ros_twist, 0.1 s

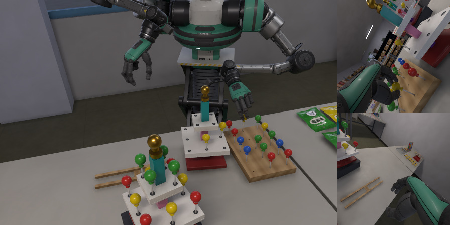R 507 -188 323, 6 6 -100, 70 -71 0, 45, tips 15 17 125, 23 77 125, 7 77 125, -10 41 66, -22 39 59. L 376 192 109, 31 42 -85, -92 -10 -39, 19, tips 15 -29 124, 24 -63 126, 6 -63 126, -10 -40 65, -21 -39 58. Base. Camera 1322 111 754, -80 -20 -56, -21 98 -6

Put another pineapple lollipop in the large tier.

right_twist: {linear: {x: 0.000, y: 0.000, z: 0.000}, angular: {x: 0.00, y: 0.00, z: 0.00}}
right_gripper: {position: 0.045}
right_thumb: {thumb_x: 0.000, thumb_y: 0.000, thumb_z: 0.000}
right_index: {index_x: 0.000, index_y: 0.000, index_z: 0.000}
right_middle: {middle_x: 0.000, middle_y: 0.000, middle_z: 0.000}
right_ring: {ring_x: 0.000, ring_y: 0.000, ring_z: 0.000}
right_little: {little_x: 0.000, little_y: 0.000, little_z: 0.000}
left_twist: {linear: {x: 0.015, y: -0.042, z: 0.191}, angular: {x: 0.00, y: 0.00, z: 0.00}}
left_gripper: {position: 0.004}
left_thumb: {thumb_x: 0.000, thumb_y: 0.000, thumb_z: 0.000}
left_index: {index_x: -0.006, index_y: 0.015, index_z: -0.005}
left_middle: {middle_x: -0.005, middle_y: 0.010, middle_z: 0.003}
left_ring: {ring_x: 0.000, ring_y: 0.000, ring_z: -0.017}
left_little: {little_x: 0.000, little_y: 0.000, little_z: 0.000}
cmd_vel: {linear: {x: 0.000, y: 0.000}, angular: {z: 0.00}}
